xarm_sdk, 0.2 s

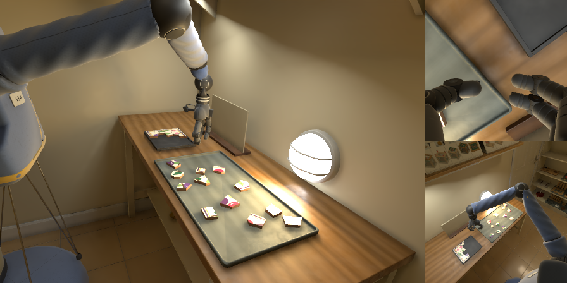R 807 26 65, 1 0 -100, 55 84 0, 41, tips 0 -33 159, 15 31 161, -15 31 160. Base. Camera 472 -1062 519, 32 87 -37, 95 -31 7
arm.set_servo_cartesian([806.6, 26.0, 65.4, 179.8, 0.4, 146.8])
arm.set_gripper_position(229)
arm.move_thumb(0.0, -32.8, 158.6)
arm.move_index(15.2, 31.1, 160.5)
arm.move_middle(-15.2, 30.5, 160.1)
base.move(0.0, 0.0, 0.0)

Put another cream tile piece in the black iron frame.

arm.set_servo_cartesian([819.8, -33.9, 66.1, 180.2, 0.4, 164.8])
arm.move_thumb(0.0, -33.2, 158.6)
arm.move_index(15.2, 31.2, 160.4)
arm.move_middle(-15.2, 30.4, 160.0)
base.move(0.0, -0.1, 0.0)
